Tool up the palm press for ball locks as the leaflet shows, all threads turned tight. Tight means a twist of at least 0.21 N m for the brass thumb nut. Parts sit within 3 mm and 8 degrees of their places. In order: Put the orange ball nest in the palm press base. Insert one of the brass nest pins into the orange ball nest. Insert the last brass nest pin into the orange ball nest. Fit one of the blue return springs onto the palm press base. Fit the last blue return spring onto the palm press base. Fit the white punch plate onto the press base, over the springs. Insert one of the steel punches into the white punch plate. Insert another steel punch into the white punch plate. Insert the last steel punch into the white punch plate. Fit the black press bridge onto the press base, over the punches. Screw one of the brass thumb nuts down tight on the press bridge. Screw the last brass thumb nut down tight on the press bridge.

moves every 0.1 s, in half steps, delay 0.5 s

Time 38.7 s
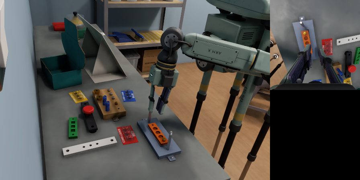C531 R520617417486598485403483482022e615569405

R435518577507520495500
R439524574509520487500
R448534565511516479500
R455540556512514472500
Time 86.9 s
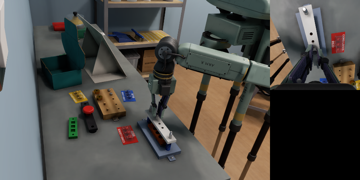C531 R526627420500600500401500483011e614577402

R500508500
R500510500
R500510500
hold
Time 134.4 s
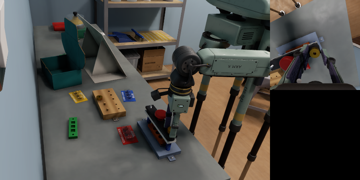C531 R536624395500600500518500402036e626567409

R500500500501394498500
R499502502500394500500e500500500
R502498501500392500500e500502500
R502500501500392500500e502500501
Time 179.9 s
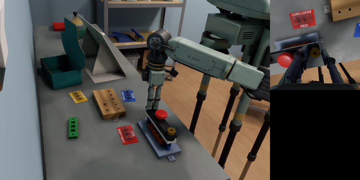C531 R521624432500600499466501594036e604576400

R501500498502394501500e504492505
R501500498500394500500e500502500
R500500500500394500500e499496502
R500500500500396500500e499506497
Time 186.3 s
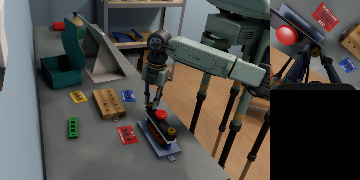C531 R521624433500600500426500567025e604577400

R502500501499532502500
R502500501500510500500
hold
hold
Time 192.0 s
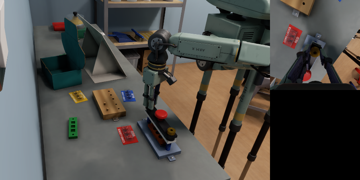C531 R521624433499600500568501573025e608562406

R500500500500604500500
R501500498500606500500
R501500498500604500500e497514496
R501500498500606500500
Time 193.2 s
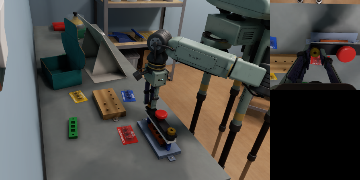C531 R521624433500600500518500402025e604578400

R499502497498606499500e500496500
R498502499497604501500e498502499
R498502499497606501500e500498500
R498502499499604502500
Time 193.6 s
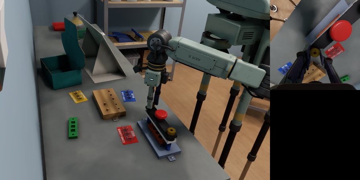C531 R521624433500600500443500418025e604578400

R498502499499606502500e504496502
R498502499500606500500e502494501
R498502499499606502500e504486505
R498502499499604502500e502498501
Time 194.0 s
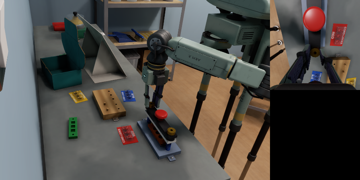C531 R521624433500600500401500483025e604578400

R500502500499604502500e499500502
R498502499500606500500e500500500
R500502500500602500500
R500502500499582502500
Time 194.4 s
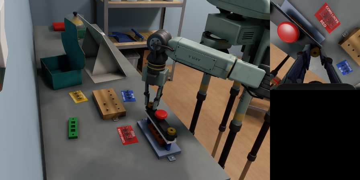C531 R521624433500600500419500559025e604577400

R500502500499560502511
R500502500500532500500
R500500500500510500500
hold
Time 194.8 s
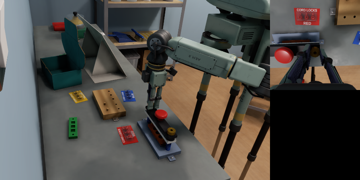C531 R521624433500600500484500599025e604579400

R500500500500500500500
hold
hold
hold
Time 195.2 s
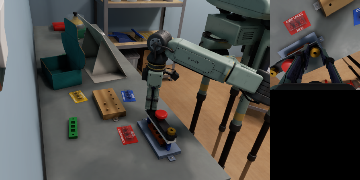C531 R521625433500600500513500599036e603583399

R500500500500468500500
R500500500500436500500e508472506
R500498500500414500500
R500498500500400500500
R498500499500396500500
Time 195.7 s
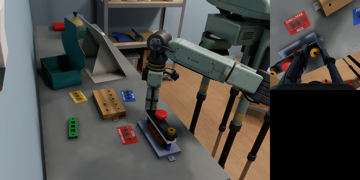C531 R521625433500600500513500599036e603583399

R500500500500394500500e512452515
R500500500502396501500
R500498500502396501500
R500500500500396500500e504486505
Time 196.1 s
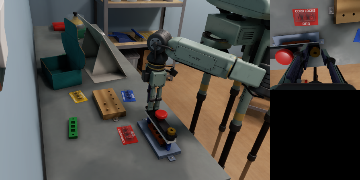C531 R521624433500600499455500589036e605576400

R500500500500394500500e502496501
R500500500500394500500e501504498
R501498498500394500500e502498501
R498500499500394500500e501504498
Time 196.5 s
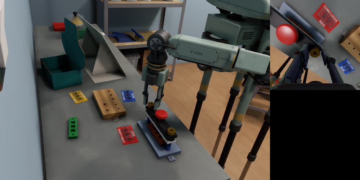C531 R521624433500600500405500530036e607566404

R500500500500392500500e502498501
R500500500500394500500e501502498
R501500498500394500500e500510496
R500500500500396500500e501504498
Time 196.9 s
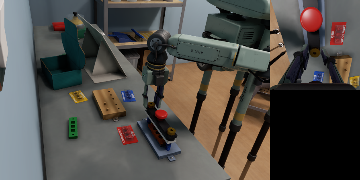C531 R521624432500600500412500453036e607566404

R500500500500394500500e500502500
R502500501500394500500e502498501
R502500501500392500500e501504498
R500500500500396500500e502498501
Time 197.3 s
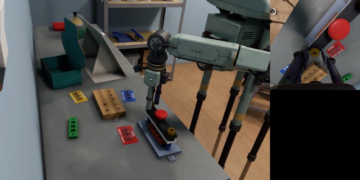C531 R521624432500600500472500404036e607567404

R500500500500396500500e500500500
R500500500500396500500e502496501
R500500500500394500500e501502498
R500500500500396500500e500500500
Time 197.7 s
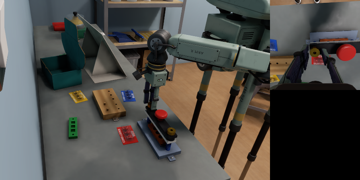C531 R521624432500600500550500413036e607567404

R499500502500396500500e500498500
R500500500500394500500e502496501
R500500500502398501500
R500500500502414501500
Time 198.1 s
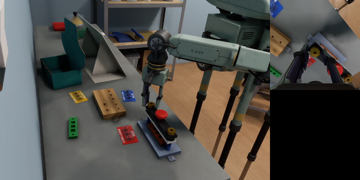C531 R521624432500600499597500476036e607566404

R499500502500438500500
R500500500500468500500e500490504
hold
R500500500
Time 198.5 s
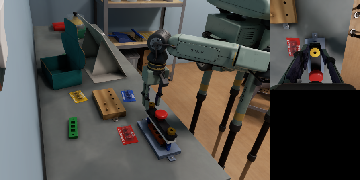C531 R521624432500600500586500551036e607564405

R500500500500502500464
hold
R500500500500500500500
hold
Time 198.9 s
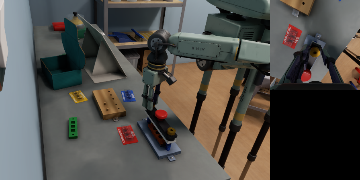C531 R521624432500600500568500573036e608561406

hold
hold
hold
hold
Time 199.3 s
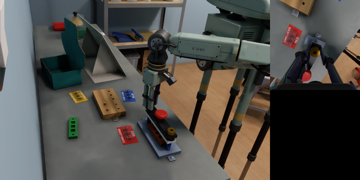C531 R521624433500600500568500573026e608561406

hold
hold
R500500500500530500500
R500500500500564500500
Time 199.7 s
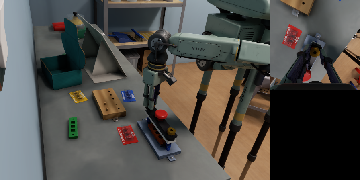C531 R521624433500600500568500573025e608561406

R500500500500586500500
R500500500500600500500
R500500500500602500500e490552481
R500500500500604500500
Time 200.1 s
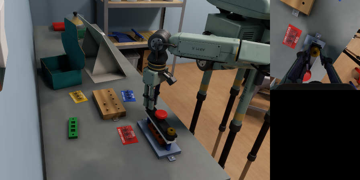C531 R521624432500600500574500567025e608562406

R500500500500606500500
R500500500500604500500e494532490
R500500500500604500500e499508497
R500500500500606500500
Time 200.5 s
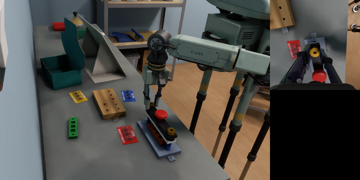C531 R521624432500600500600500502025e606571402

R500500500500606500500e502496501
R500500500500604500500e502496501
R501500498500606500500e502498501
R501500498500606500500e502498501
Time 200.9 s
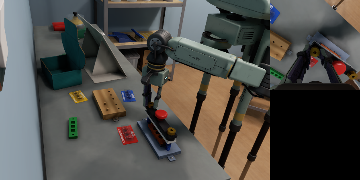C531 R521624432500600500571500430025e604578400

R501500498500606500500e501506498
R501500498500606500500e503502499
R501500498500604500500e501506498
R501500498500608500500e504494502
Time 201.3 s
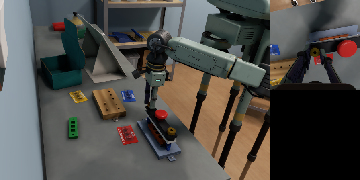C531 R521624433500600500500500400025e604578400

R501500498500606500500e503502499
R501500498499604502500e502500501
R501500498499604502500e502500501
R499500497497606501500e498504499
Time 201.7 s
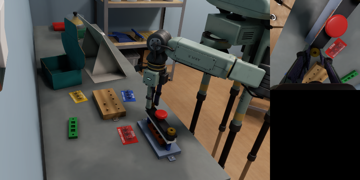C531 R521624433500600500428500430025e604579400

R499500497497606501500e502496501
R499500497500606500500
R499500497500604500500e502496501
R499500497499606502500e504496502
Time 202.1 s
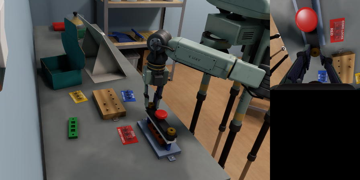C531 R521624433500600500400500502025e604578400

R498502499499604502500e502496501
R498502499499602502500e502498501
R498500499499582502500
R498500499500558500511
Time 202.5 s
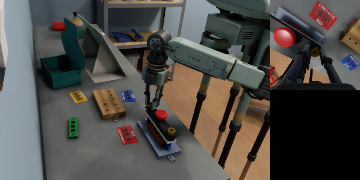C531 R521625433500600500432500574025e604579400

R498500499500534500500
hold
hold
hold
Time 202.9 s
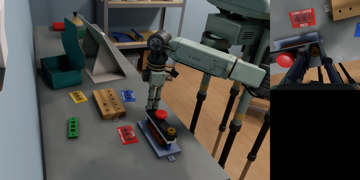C531 R521625433500600500497500600025e604579400

hold
R500502500500468500500
R500502500500436500500
R500500500500414500500
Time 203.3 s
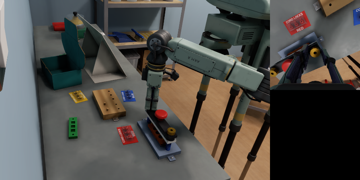C531 R521625433500600500513500599036e603581399

R500498500500402500500e511454513
R500500500500394500500
R500500500500396500500
R500500500500396500500
R500500500500394500500e505482507
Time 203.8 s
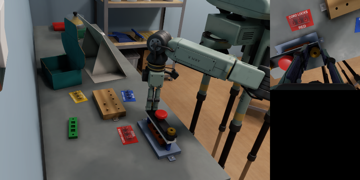C531 R521625433500600500481500598036e605577400

R500500500500396500500e504490505
R499500497502396501500e503504499
R501498498499394502500e504498502
R500500500500394500500e501504498
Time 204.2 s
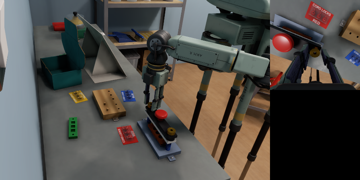C531 R521625433500600500417500556036e606567403

R500500500500394500500e502496501
R498500499500394500500e499504497
R500500500500394500500e502496501
R500500500500396500500e501504498
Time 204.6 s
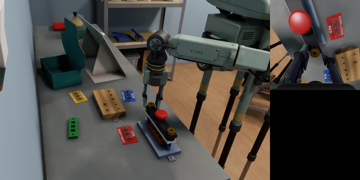C531 R521625432500600500402500479036e607566404

R502500501500394500500e504496502
R500500500500394500500e501504498
R501500498500394500500e501504498
R500500500500394500500e500508496
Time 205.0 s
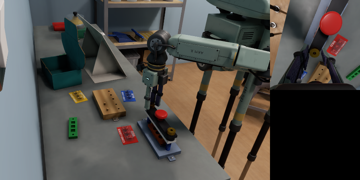C531 R521625432500600500446500416036e607566404

R500500500500394500500e503500499
R500500500500394500500e501504498
R502500501500394500500e502498501
R499500502500396500500e501502498
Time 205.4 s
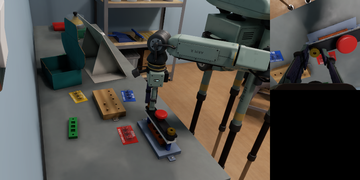C531 R521625432500600500523500403036e607566404

R500500500500396500500e502498501
R500500500500396500500e500500500
R500500500500394500500
R500500500502398501500e504470513
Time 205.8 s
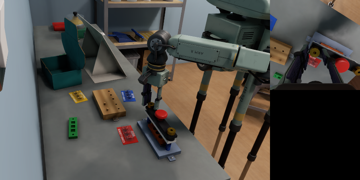C531 R521625432500600500586500449036e607566404

R500500500502416501500
R499500502500442500500e503490504
R500500500500468500500
R500500500500490500500
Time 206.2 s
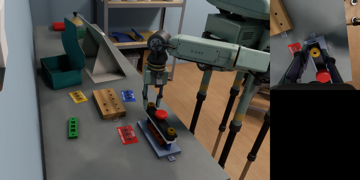C531 R521625433500600500597500525036e607565404

hold
R500500500500500500464
R500500500
hold
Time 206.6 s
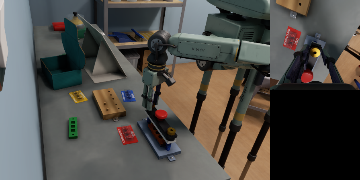C531 R521625433500600500569500573036e608562406

hold
hold
hold
hold
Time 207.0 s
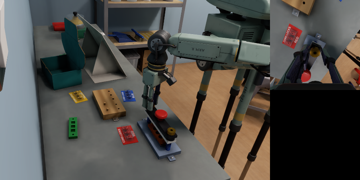C531 R521625432500600500567500574035e608561406

hold
hold
hold
R498500499500530500500
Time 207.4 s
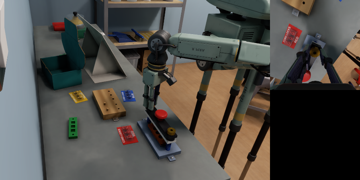C531 R521625433500600500567500574025e608561406

R498500499500562500500
R498500499500584500500e494544481
R498500499500598500500
R498500499500602500500
